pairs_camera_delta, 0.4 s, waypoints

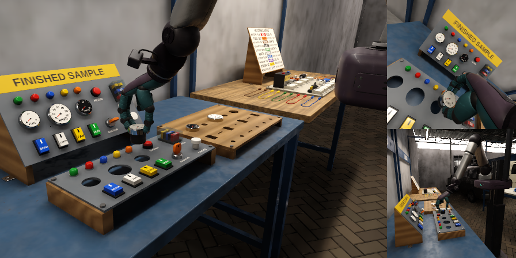R -132 -9 721, -3 94 33, -82 -21 54, 39, tips 15 20 124, 25 73 125, 6 74 125, -10 42 56, -22 42 51. Base. Camera 335, 4 -94 -33

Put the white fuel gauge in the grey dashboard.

position x=-64 y=+38 z=-99 rotation rx=+0.1 ry=-0.2 rz=+0.2 grip=-15 thumb thumb_x=+3 thumb_y=+26 thumb_z=-7 index index_x=-3 index_y=-14 index_z=-3 middle middle_x=+0 middle_y=-13 middle_z=-4 ring ring_x=+0 ring_y=+1 ring_z=+0 little little_x=+1 little_y=+0 little_z=+0 | base forward=+0 left=+0 turn_left=+0.0
